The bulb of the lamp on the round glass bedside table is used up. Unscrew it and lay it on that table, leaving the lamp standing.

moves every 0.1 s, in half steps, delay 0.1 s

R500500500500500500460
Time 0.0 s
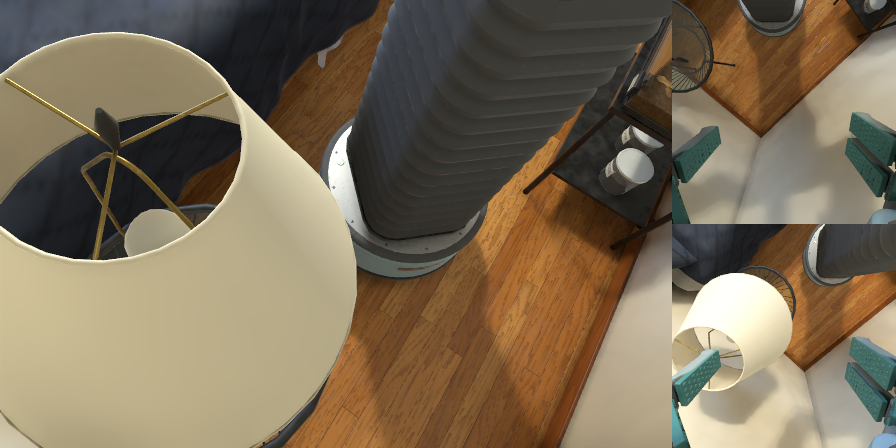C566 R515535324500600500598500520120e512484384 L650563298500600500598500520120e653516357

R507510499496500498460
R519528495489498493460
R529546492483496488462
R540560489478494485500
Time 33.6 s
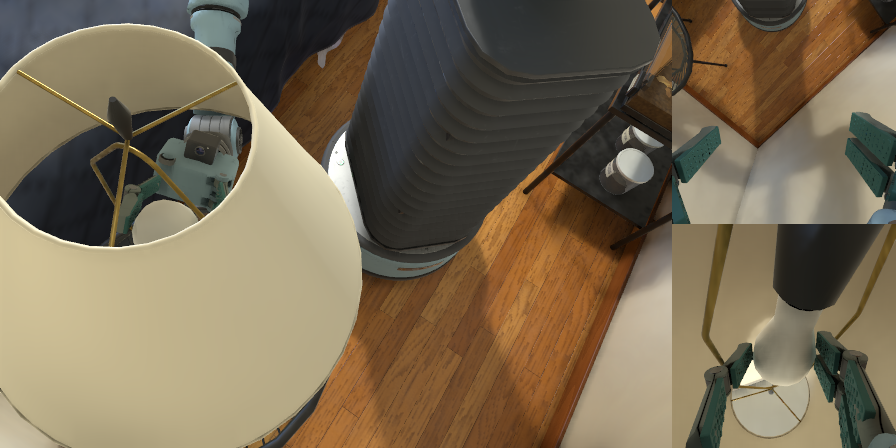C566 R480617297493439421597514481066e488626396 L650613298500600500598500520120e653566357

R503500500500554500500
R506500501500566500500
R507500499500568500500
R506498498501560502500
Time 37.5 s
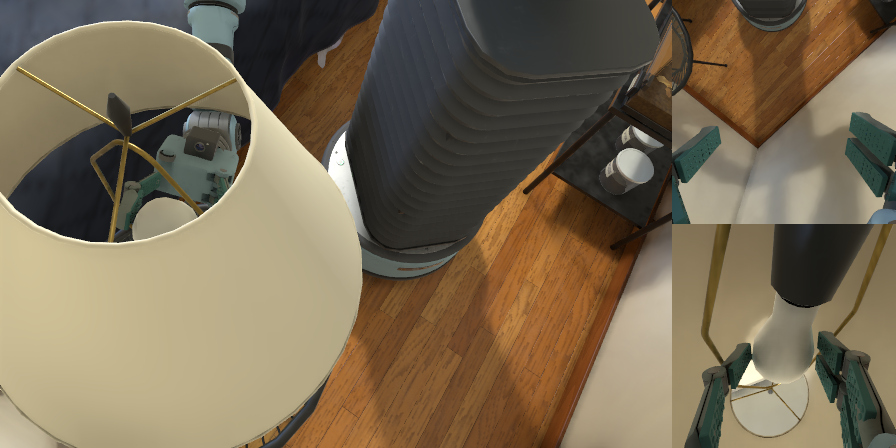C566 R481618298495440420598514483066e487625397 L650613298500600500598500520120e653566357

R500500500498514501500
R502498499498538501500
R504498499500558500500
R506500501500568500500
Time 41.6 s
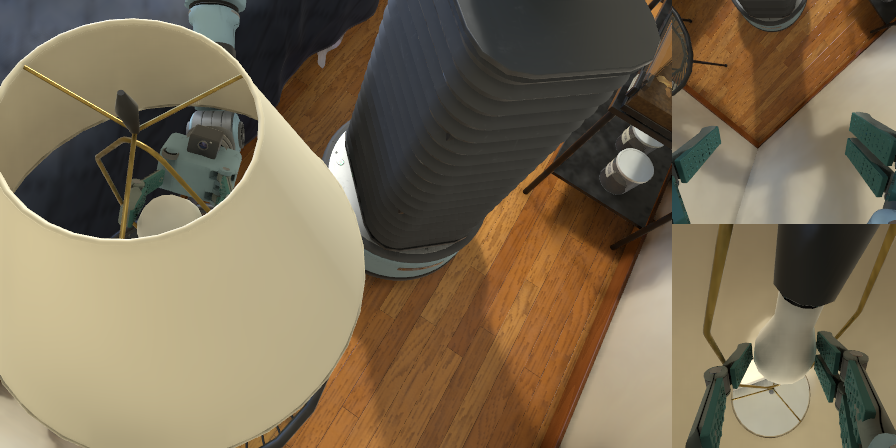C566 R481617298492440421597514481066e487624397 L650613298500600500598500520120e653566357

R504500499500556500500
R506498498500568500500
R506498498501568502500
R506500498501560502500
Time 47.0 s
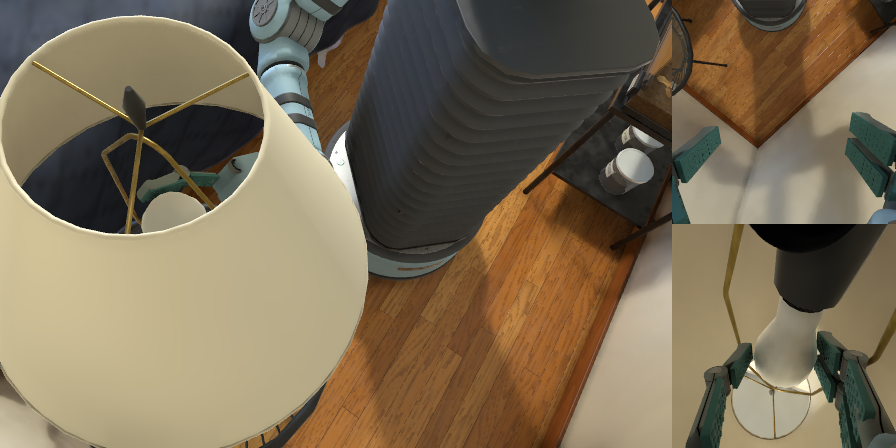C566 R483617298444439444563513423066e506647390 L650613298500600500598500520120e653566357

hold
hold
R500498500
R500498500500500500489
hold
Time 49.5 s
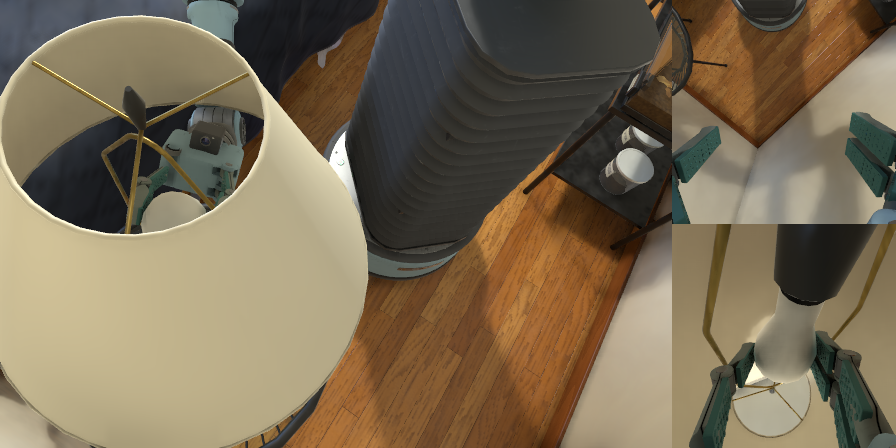C566 R482617299494440420598513483062e486623398 L650613298500600500598500520120e653566357

hold
R498498501498504501500
R500498500498526501500
R503498500500548500500
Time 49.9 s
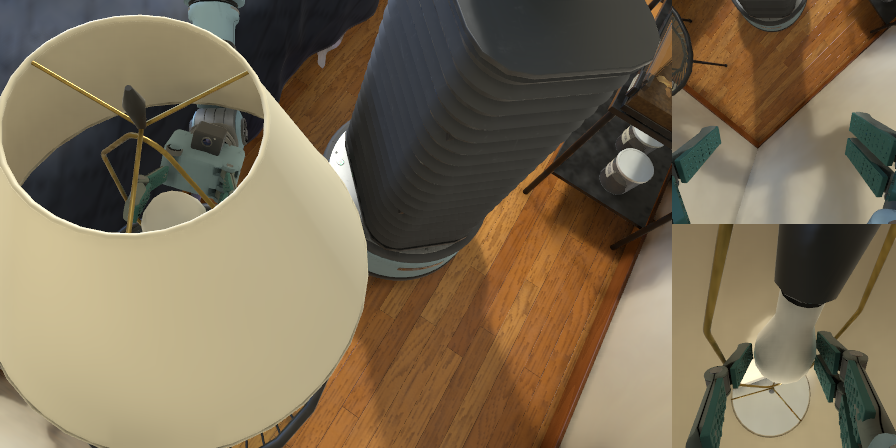C566 R482617299492439421597514479066e486623398 L650613298500600500598500520120e653566357

R506500501500564500500
R507500499500570500500
R506500498501562502500
R505500496501550502500
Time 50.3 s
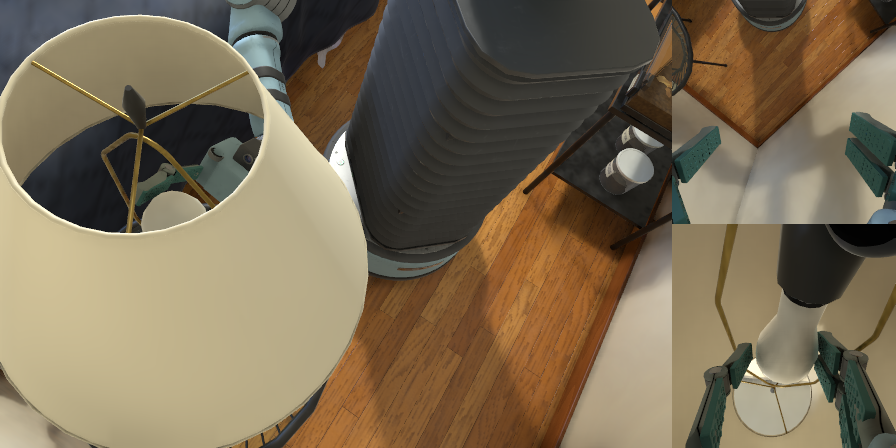C566 R483617299456439434576513437066e496638396 L650613298500600500598500520120e653566357

R503500498500530500500
hold
hold
hold
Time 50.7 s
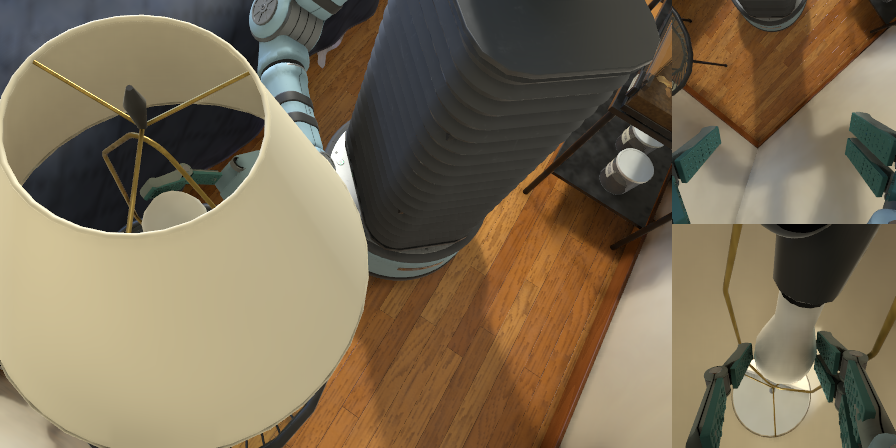C566 R483617299444439443563513424066e506647391 L650613298500600500598500520120e653566357

R500500500501500502489
hold
hold
hold
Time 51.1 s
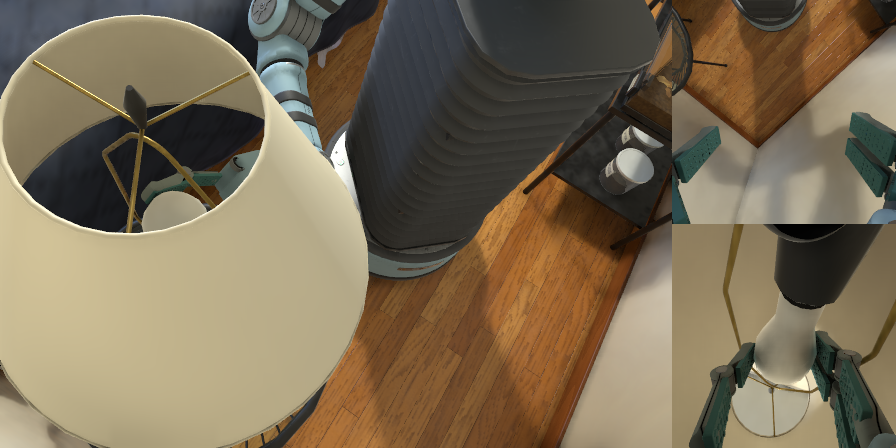C566 R483617299445439443563514424058e506646391 L650613298500600500598500520120e653566357

R500500500500498500500
R498498501500484500496
R498498501500468500500
R497498502500458500500
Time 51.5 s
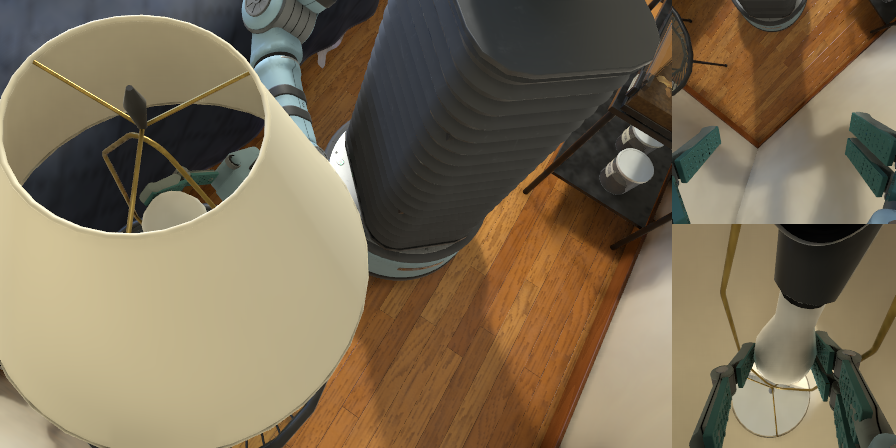C566 R483617299450439438570514430058e503645392 L650613298500600500598500520120e653566357

R495498504500452500500
R495500504501448502500
R497500502501448502500
R496500501501454502500
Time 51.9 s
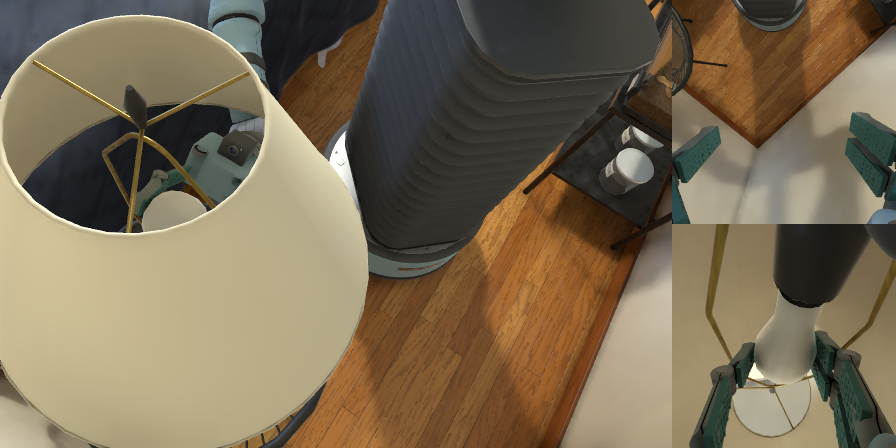C566 R483617299477439424591513462058e491631398 L650613298500600500598500520120e653566357

R496500501501466502500
R498500501501482502500
hold
hold
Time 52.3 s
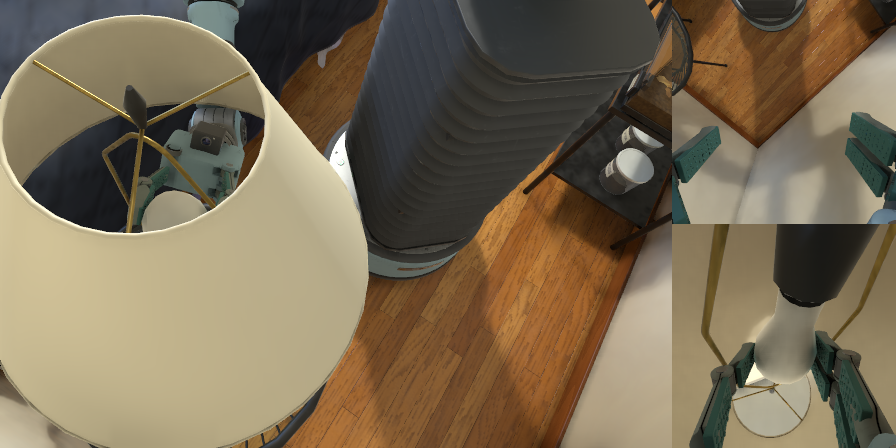C566 R482617299494439421598513483058e486623398 L650613298500600500598500520120e653566357

R498500501501500502510
R498500501501500502508
hold
hold
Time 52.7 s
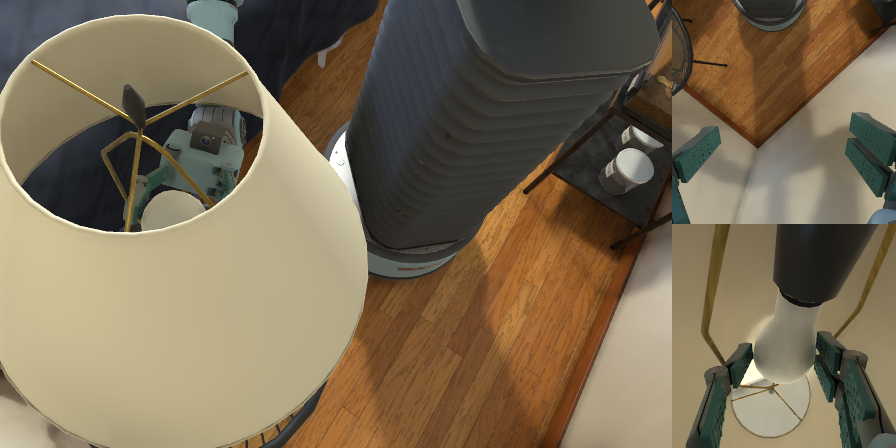C566 R482617299494440420598513483066e486623398 L650613298500600500598500520120e653566357

R500500500498504501500
R500500500498526501500
R503500500500548500500
R506500501500562500500
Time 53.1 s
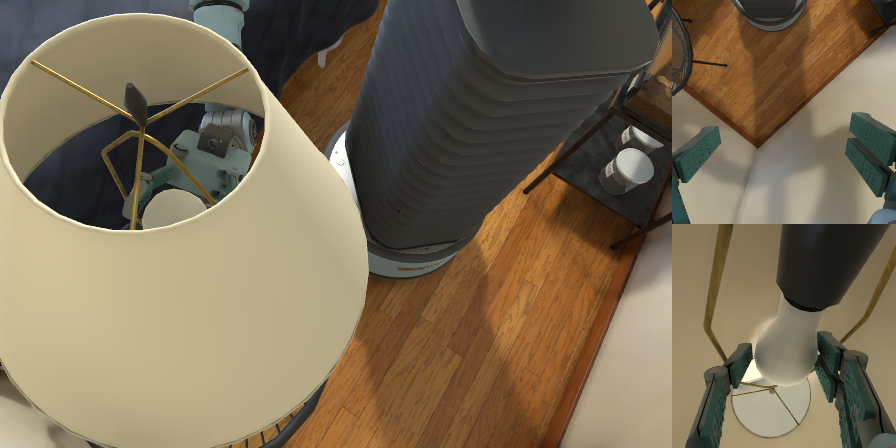C566 R482617299484439422594514469066e487625398 L650613298500600500598500520120e653566357

R507498499500568500500
R506498498501562502500
R504500499501552502500
R502502499500530500500
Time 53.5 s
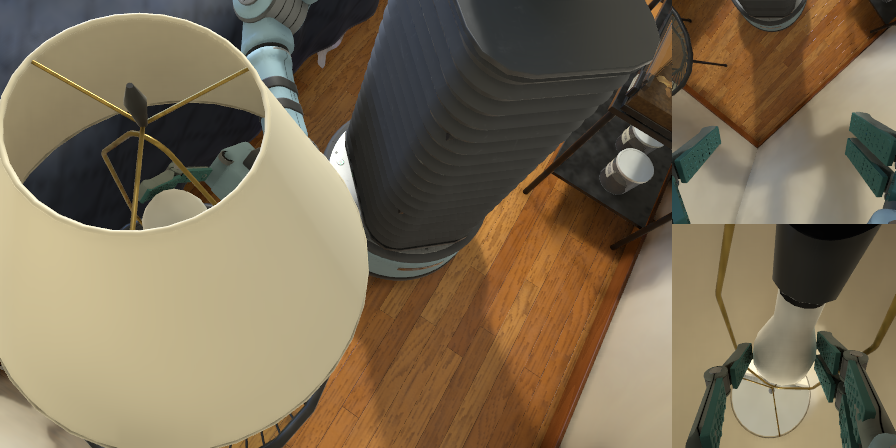C566 R483617299450439439569514429066e500642394 L650613298500600500598500520120e653566357

hold
hold
hold
R502500503
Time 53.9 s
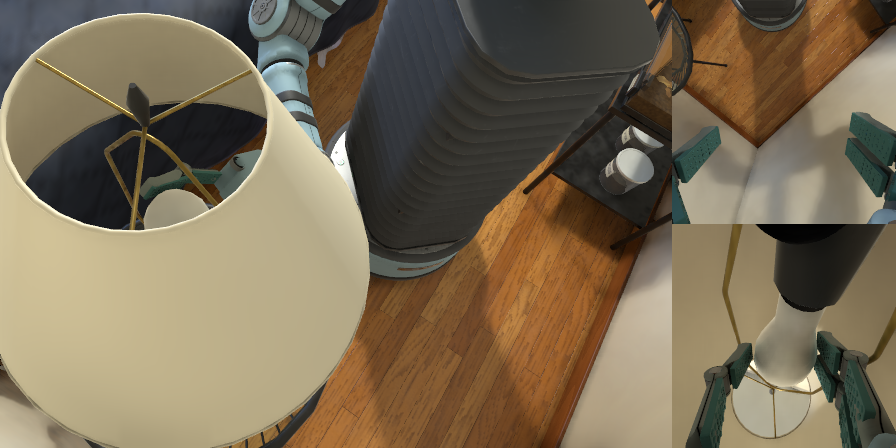C566 R483617299444439443563513424066e506646391 L650613298500600500598500520120e653566357

R505498503
R502498503
hold
R501500502
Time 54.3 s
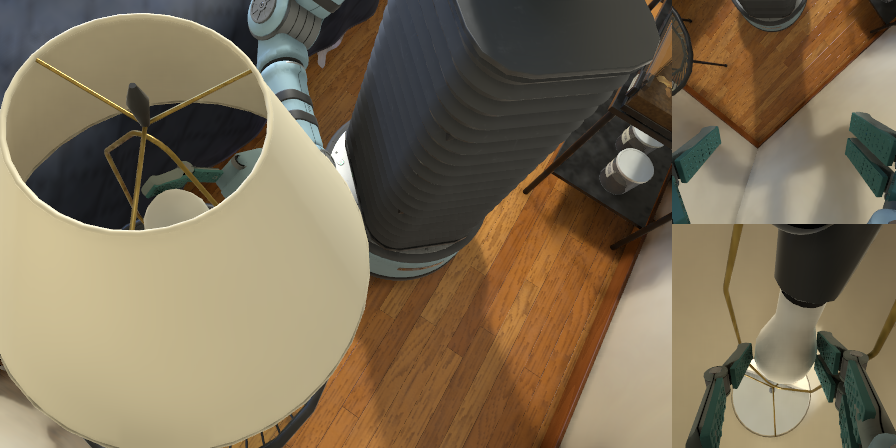C566 R484617299445439443563513424066e505646391 L650613298500600500598500520120e653566357

hold
R500500500500500500489
hold
hold
hold
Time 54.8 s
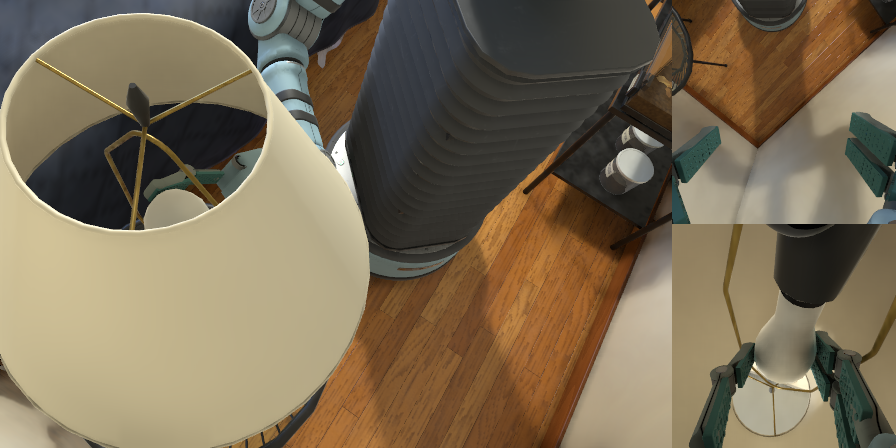C566 R484617299445439443564514424059e506646391 L650613298500600500598500520120e653566357

R501498502500498500500
R500498503500486500500
R497498502500470500500
R497498502500458500500
R495498504501450502500
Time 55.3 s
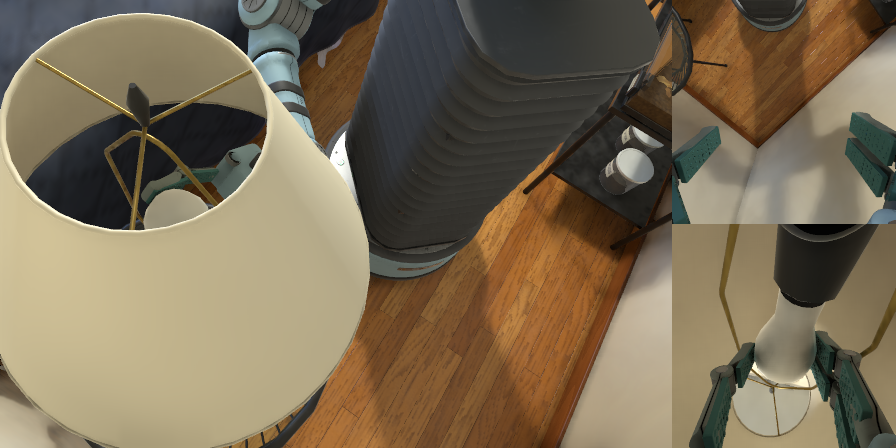C566 R484617300452439437572513432059e501642394 L650613298500600500598500520120e653566357

R495498504501450502500
R497500502501452502500
R497500502501458502500
R497500502501464502500
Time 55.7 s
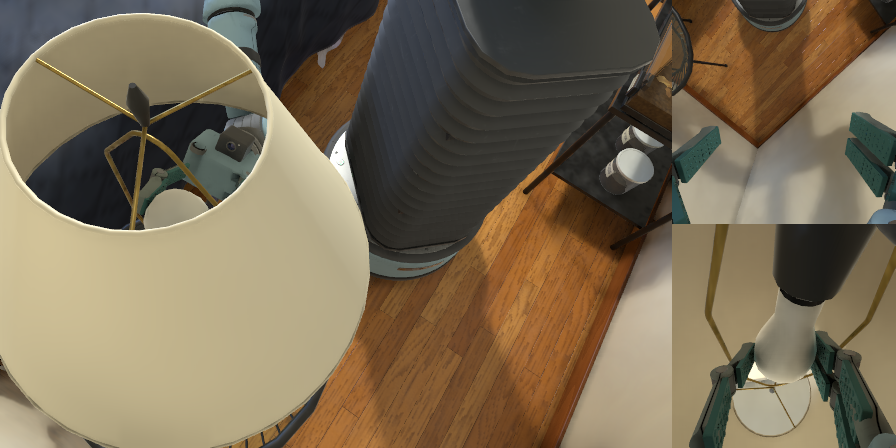C566 R483617300479439423593513465058e488627399 L650613298500600500598500520120e653566357

R498500501501482502500
hold
R500500500500500503500
hold
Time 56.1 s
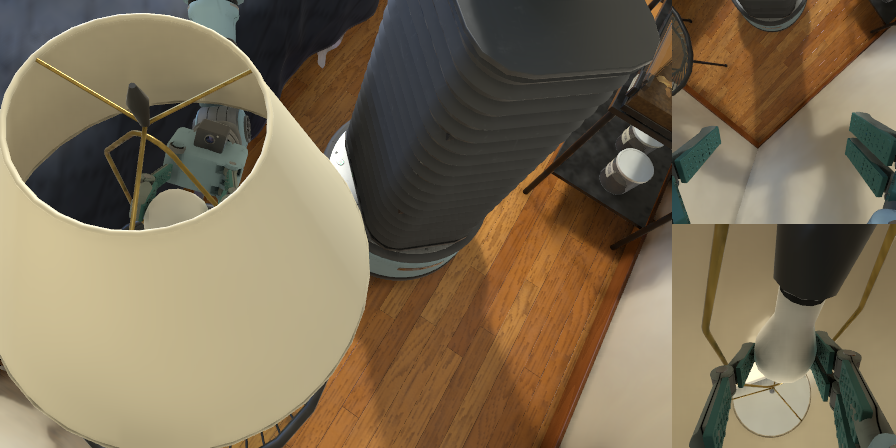C566 R483617300492440421597513481058e486622398 L650613298500600500598500520120e653566357

hold
R498500501501500502510
R498500501501500502508
hold
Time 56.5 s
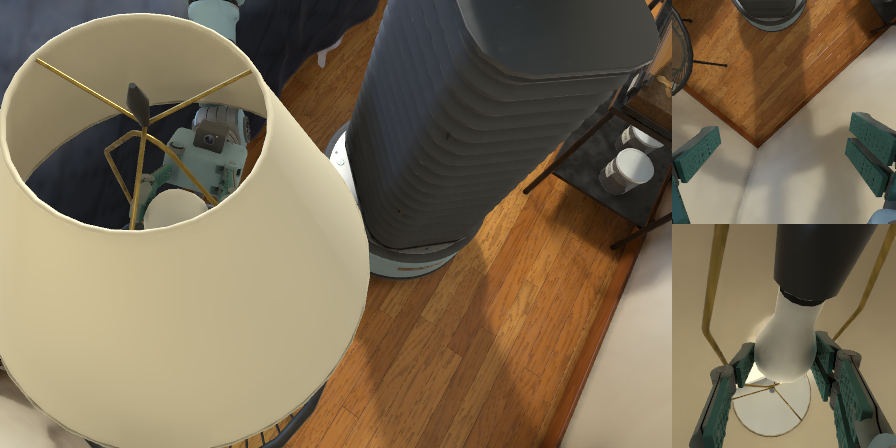C566 R482617300493439421597513482061e486622398 L650613298500600500598500520120e653566357

hold
R500500500500504500500
R500500500500524500500
R503498500500546500500
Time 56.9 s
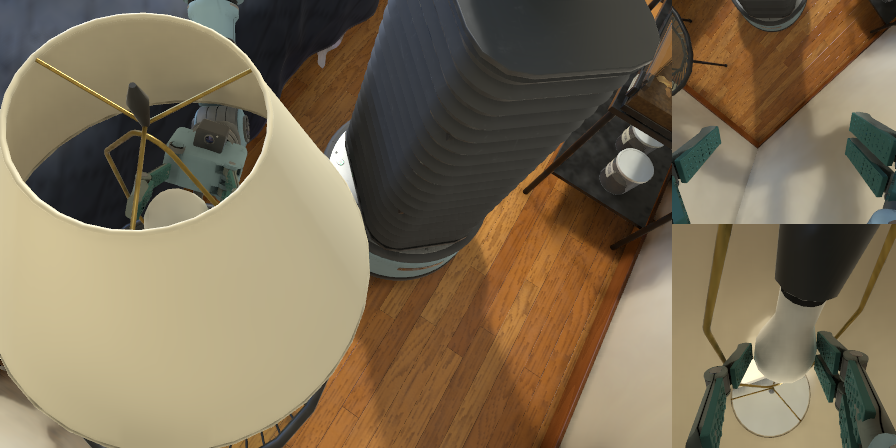C566 R482617300493440421597514480066e486622398 L650613298500600500598500520120e653566357

R506498501498560501500
R507500499498564501500
R506500498500560500500
R504500499503548500500
